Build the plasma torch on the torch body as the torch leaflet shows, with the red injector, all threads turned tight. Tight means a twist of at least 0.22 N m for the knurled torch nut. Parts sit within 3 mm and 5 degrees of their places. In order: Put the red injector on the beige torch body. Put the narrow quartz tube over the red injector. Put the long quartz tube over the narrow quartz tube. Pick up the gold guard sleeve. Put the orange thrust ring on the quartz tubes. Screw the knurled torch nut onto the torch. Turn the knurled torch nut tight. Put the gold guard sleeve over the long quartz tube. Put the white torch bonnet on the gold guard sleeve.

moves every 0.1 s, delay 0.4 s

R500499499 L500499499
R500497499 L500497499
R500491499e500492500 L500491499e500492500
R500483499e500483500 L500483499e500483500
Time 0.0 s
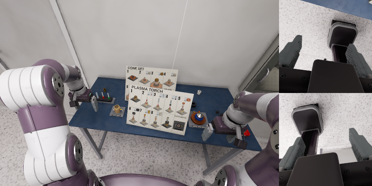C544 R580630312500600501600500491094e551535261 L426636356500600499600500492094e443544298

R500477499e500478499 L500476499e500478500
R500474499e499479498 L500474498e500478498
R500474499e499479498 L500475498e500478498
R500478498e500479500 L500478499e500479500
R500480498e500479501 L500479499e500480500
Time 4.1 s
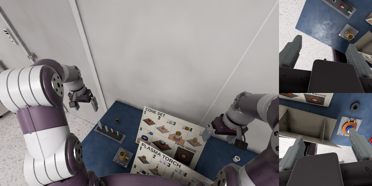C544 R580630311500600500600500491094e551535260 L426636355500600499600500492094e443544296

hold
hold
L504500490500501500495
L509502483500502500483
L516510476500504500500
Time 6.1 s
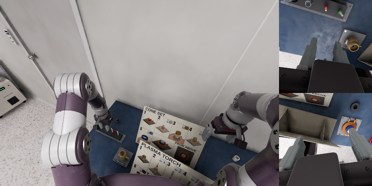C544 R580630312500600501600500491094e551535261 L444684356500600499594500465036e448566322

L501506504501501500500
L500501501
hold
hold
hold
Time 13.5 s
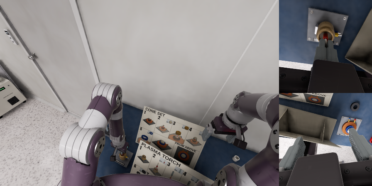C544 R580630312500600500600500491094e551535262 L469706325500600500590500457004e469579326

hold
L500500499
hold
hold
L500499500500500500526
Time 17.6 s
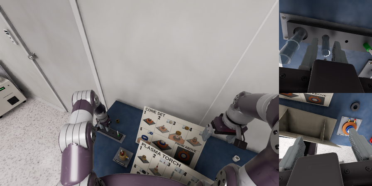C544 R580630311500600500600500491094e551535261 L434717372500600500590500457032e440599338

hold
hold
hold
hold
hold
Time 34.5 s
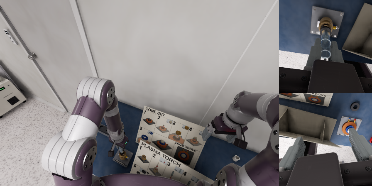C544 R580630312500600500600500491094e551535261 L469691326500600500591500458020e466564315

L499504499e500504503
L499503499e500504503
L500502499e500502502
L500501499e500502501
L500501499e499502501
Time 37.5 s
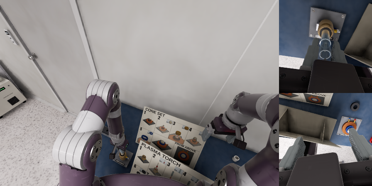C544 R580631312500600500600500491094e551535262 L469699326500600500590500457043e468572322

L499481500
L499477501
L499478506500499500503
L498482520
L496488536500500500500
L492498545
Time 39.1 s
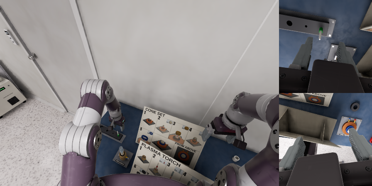C544 R580631311500600501600500491094e551535261 L460699365500600499590499457052e458580332

L488526532
L492519523
L495511513
L498505505
hold
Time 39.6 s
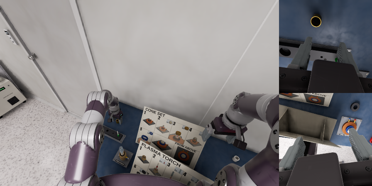C544 R580631311500600501600500491094e551535261 L454712385501600499590499457055e453604341

hold
hold
L500506502500500500494
L501514503500500500485
L501518501
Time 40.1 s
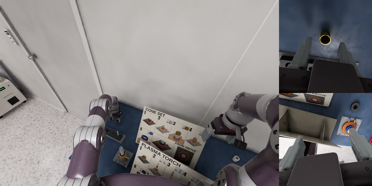C544 R580631311500600500600500491094e551535261 L451720394501600499590499457055e452616342

L500515500
L500509499
L500504499
hold
hold
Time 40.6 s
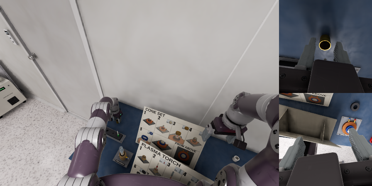C544 R580631311500600500600500491094e551535261 L451725395501600499590499457040e452623342

L500499499501500500460
hold
hold
hold
hold
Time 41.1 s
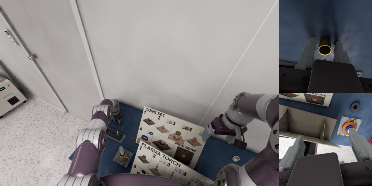C544 R580631311500600500600500491094e551535261 L451728395501600500590499457040e452626341

hold
L499492498
L499483497
L500472493
L501466487
L501469480
L500477475
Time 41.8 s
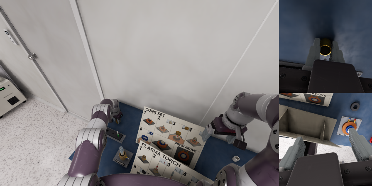C544 R580631311500600500600500491094e551535261 L451727394500600500590500457023e452624341

L500487478
L500494485
L500498492
hold
hold
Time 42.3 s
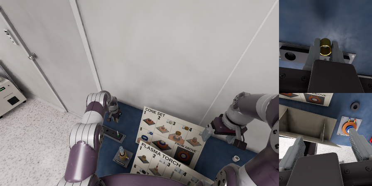C544 R580631311500600500600500491094e551535261 L451713387500600501590500457023e452603340

hold
hold
R500494498e501494501 L500494498e500496500
R500486499e501486501 L500486499e501488500
R500479499e501480501 L500479499e500481501
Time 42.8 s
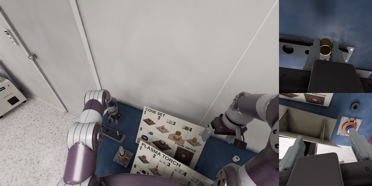C544 R580631311500600500600500491094e551535261 L451711383501600500590500457023e452599339

R499478498e501479501 L499478498e500480501
R499482498e501481502 L499481499e500483501
R500490499e501489502 L500489499
hold
hold
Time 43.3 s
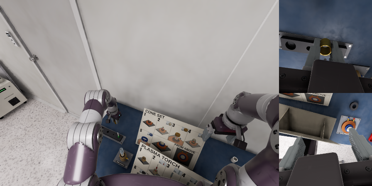C544 R580630311500600500600500491094e551536261 L451711383500600500590500457023e452600339

hold
hold
hold
B500499506
B501498519
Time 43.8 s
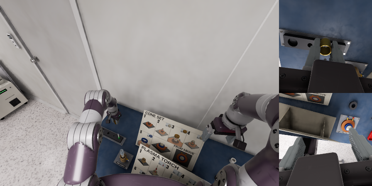C544 R580631311500600500600500491094e551535261 L451712383500600500590500457023e452600339

B503497535
B504496549
B504494560
B504493567
B505494570
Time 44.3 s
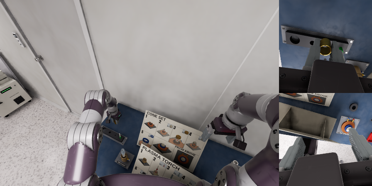C544 R580631311500600501600500491094e551535261 L451711383500600500590500457023e453599340

B505494567
B504494560
B503495550
L500499499500500501500 B502497536
B501498519
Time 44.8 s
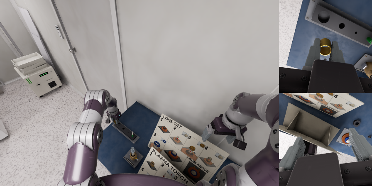C544 R580631311500600500600500491094e551535260 L451712383501600500590500457023e454599340

hold
hold
hold
hold
R500500500500501500497
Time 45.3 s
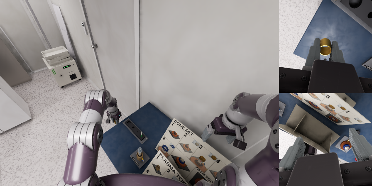C544 R581631311500600500600500491094e551535261 L451712383500600500590500457023e452599339

R499505506500505500500
R499511512500510500495
R499515518500515500500
R498517522500518500495
R498518525501519500500
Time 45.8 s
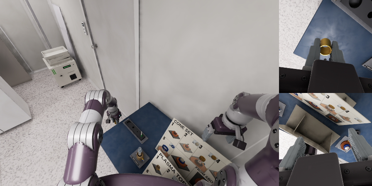C544 R581631312500600500599500490091e551535262 L451712383500600500590500457023e452600339

R499518525501519500495
R498517524501519500500
R498517524501519500496
R499516525501519500500
R499516526501519500495
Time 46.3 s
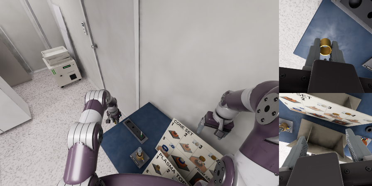C544 R580640323500600500592500461077e556538274 L451712383500600500590500457023e452600339

R499517526501519500500
R499517525501519500496
R499517525501519500500
R500517525501519499495
R500518524501519499500
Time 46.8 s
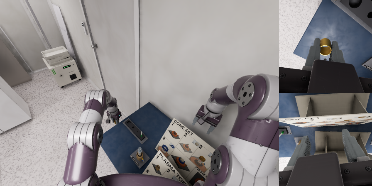C544 R579650337500600500573500431068e561544289 L451712383500600500590500457023e452599339

R499518523501519500500
R499519523501519500500
R500521522501519500500
R500523521501519500500
R500523519501519500497
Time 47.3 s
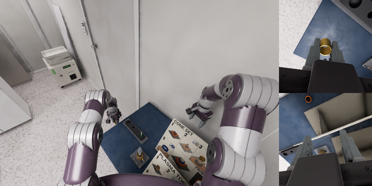C544 R579659351500600500544500410059e563553302 L451712383500600500590500457023e452599339

R500524517501518500500
R500526515501519500500
R500528512501519499500
R500529510501519499500
R500529507501519500500
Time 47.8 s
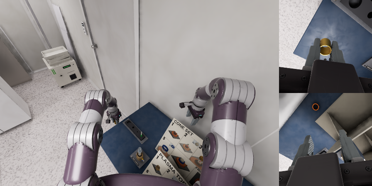C544 R579671363500600499510499401056e565565313 L451712383500600500590500457023e452599339

R500529504501518500500
R500524502501515500500
R499518500501511500500
R499509499501506500500
hold
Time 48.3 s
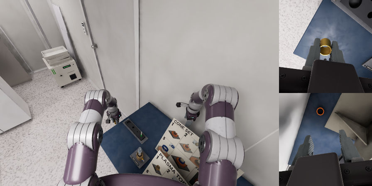C544 R579687369500600499475499403056e566578322 L451712383500600500590500457023e452599339

R500499499
hold
hold
hold
R499499498
R499498498
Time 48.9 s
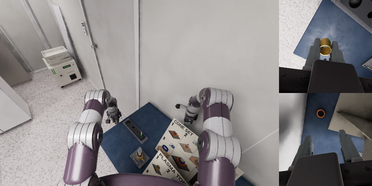C544 R579694369500600500462500407056e567584325 L451712383500600500590500457023e452599339

hold
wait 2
R502505502
R505513506
R505524506
R504533504500501500497
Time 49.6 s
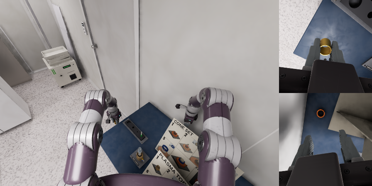C544 R579694369500600500462500407056e567584325 L451712383500600500590500457023e452599339

R502538501
R500539500501500499500
R500538499
R500538498
R500537499
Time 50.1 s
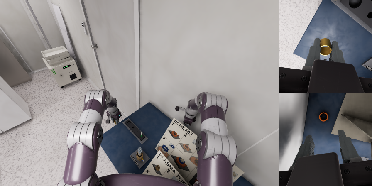C544 R581706372499600499462499408053e569594328 L451712383500600500590500457023e452599339

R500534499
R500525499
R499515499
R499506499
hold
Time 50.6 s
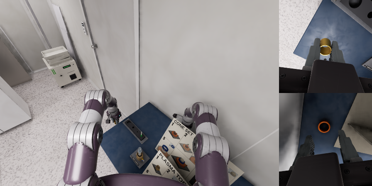C544 R581726372500600500462500408053e569613330 L451712383500600500590500457023e452599339

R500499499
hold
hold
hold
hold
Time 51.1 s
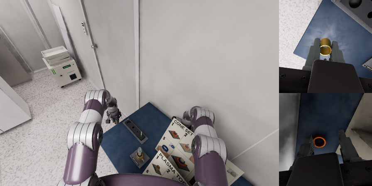C544 R581732372500600500462500408053e569620330 L451712383500600500590500457023e452599339

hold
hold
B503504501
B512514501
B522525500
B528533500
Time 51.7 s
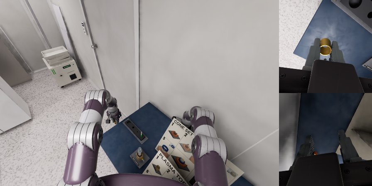C544 R581732372500600500462500408053e569620330 L451712383500600500590500457023e452599339

B528533500
B522526500
B512513500
hold
hold
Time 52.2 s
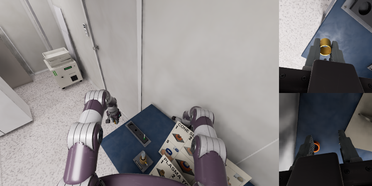C544 R580732374500600501462500408053e567621332 L450711384499600501590501457023e450600340

hold
hold
hold
hold
hold
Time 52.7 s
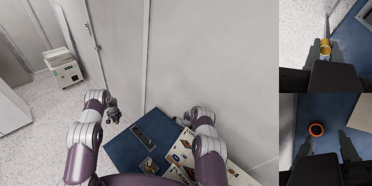C544 R581732372500600501462500408053e569620330 L451711382500600501590501457023e452598339

hold
hold
R502499500500504500500
R502500501500509500500
R503500502500513500500
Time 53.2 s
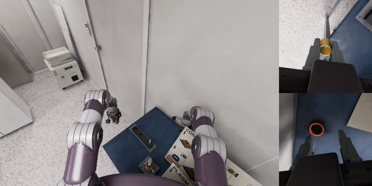C544 R581733372500600500462500408053e570620329 L451712382500600500590500457023e453599338

R505501501500515500500
R506501501500516500500
R505502501501516500500
R503503500500516500500
R502504501500515499500
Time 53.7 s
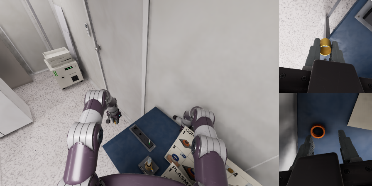C544 R582733373500600500454500411053e570622330 L451712383500600500590500457023e452599339

R501506501501511499500
R500508499501506500500
R500505498
R500502499500500500500
hold
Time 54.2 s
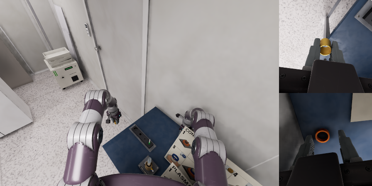C544 R585735374500600500428500431053e571626329 L451712383500600500590500457023e452599339

hold
hold
R499499498500500500460
R500499498500500500460
R500499499500500500460
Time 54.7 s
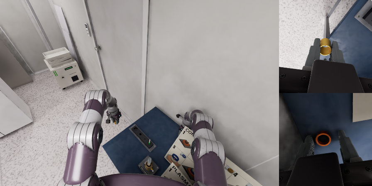C544 R585738374500600500424500435053e571629329 L451712383500600500590500457023e452599339

R500499499500500500490
R499499499500500500490
R499499499500500500490
hold
hold
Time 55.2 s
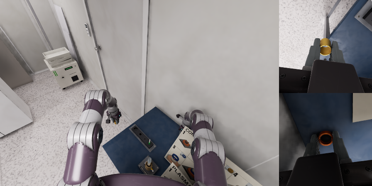C544 R585738374500600500424500435031e571629329 L451712383500600500590500457023e452599339

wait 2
R498489498
R494478499
R485467502
R475461503500498500500
R469462501500492500500
R468468499499486500500
R468473496499482500500
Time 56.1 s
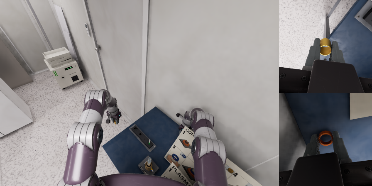C544 R584733374500600500424500435031e570624329 L451712383500600500590500457023e452599339

R468475493499481501500
R467476490499481501500
R466478488499481501500
R465480486500482500500
R465481484500481500500
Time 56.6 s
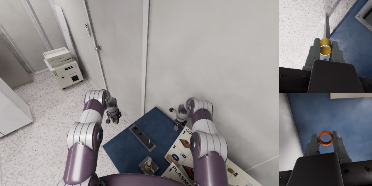C544 R570717375501600501434501425031e561604331 L451712383500600500590500457023e452599339

R466483482499481500500
R466485481499481501500
R467487480499481501500
R467488478499482500500
R467489477499482500500
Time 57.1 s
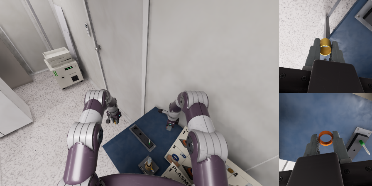C544 R551705369501600501467502405031e549590329 L451712383500600500590500457023e452599339

R466490476500481501500
R467492475500481501500
R468494474499481500500
R468495474499481500500
R468496473499481501500
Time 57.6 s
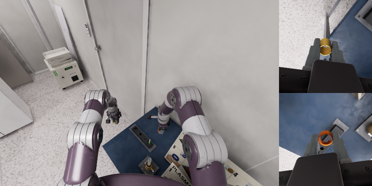C544 R533698358501600501501501400031e537580324 L451712383500600500590500457023e452599339

R469497473499482501500
R470499472500482501500
R471500472500482500500
R473500474499483500500
R479501479499487501500
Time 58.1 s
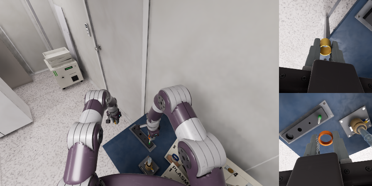C544 R515696345501600501535500407031e525575317 L451712383500600500590500457023e452599339

R485501485500491501500
R493501491500495501500
hold
hold
R501499499
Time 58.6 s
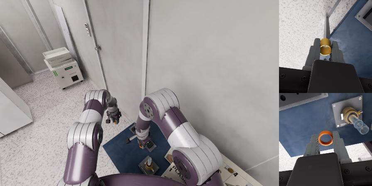C544 R501696332501600500562500421031e514573310 L451712383500600500590500457023e453599339

hold
hold
B497497500
B489488500
B479476500
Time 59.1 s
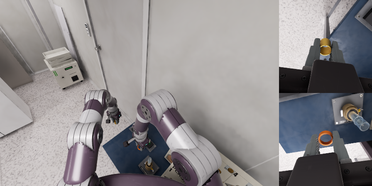C544 R499696330500600500565500424031e512574309 L451712383500600500590500457023e452599339

B472468500
B470466500
B475472501
B486484501
hold
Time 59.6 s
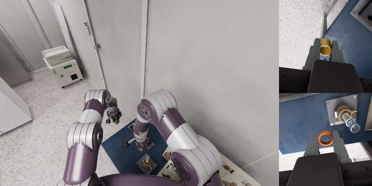C545 R500696329500600500565500424031e515573306 L453713381501600500590499457023e455599336

hold
R495501504499499499500
hold
hold
hold
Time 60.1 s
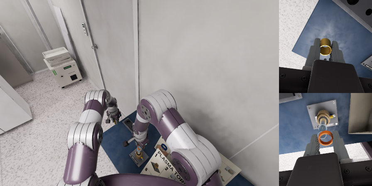C544 R498696331500600501565501424031e510574311 L450711384500600501591501457023e451600341

hold
hold
hold
hold
R501500498
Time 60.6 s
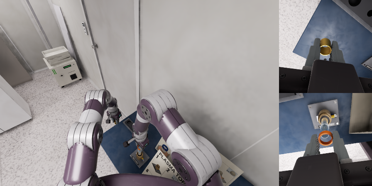C544 R498696330500600500566500425031e511573310 L451711383500600501590501457023e452599340

R500502499
R499504500
R499504500
R500504500
R501505499
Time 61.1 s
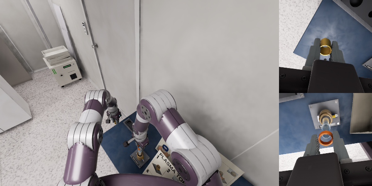C544 R498696330500600500566500425031e512574309 L451712383500600500590500457023e452599339

R502505498
R501504498
R501499498
hold
hold
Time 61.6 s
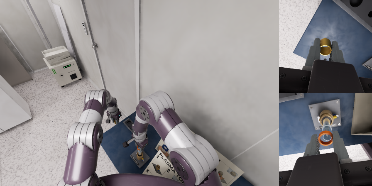C544 R498699331500600500566500425031e511576310 L451712383500600500590500457023e453599339

hold
hold
hold
hold
R501497499
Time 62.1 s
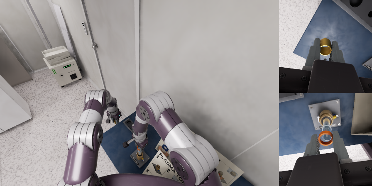C544 R498699330500600500566500425031e511576310 L451712383500600500590500457023e452599339

R502497499
R503498498
R503500497
R502502497
R501504498
R501505499
